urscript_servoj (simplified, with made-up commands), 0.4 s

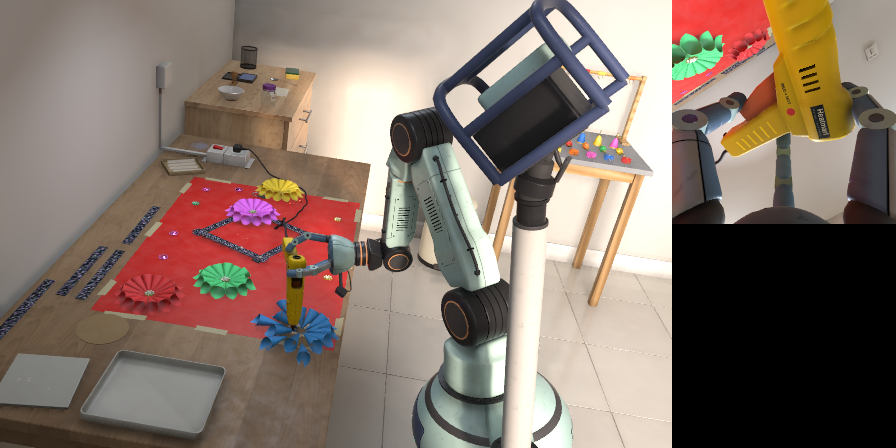R joints 57 28 139 -69 -89 -19, 377 -220 927, 97 21 -12, 0 50 87, 80, tips 0 -55 146, 63 34 148, -16 8 146. Torso joints 158. Base. Camera 218 1137 1722, 4 -89 -45, -99 -11 13
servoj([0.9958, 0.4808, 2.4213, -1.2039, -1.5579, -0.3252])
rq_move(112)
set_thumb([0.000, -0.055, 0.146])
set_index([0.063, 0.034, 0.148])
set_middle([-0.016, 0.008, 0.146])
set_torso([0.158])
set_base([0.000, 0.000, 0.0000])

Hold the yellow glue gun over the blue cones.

servoj([1.0092, 0.4875, 2.4057, -1.2174, -1.5574, -0.3135])
rq_move(199)
set_thumb([0.000, -0.020, 0.139])
set_index([0.024, 0.012, 0.147])
set_middle([0.012, -0.011, 0.124])
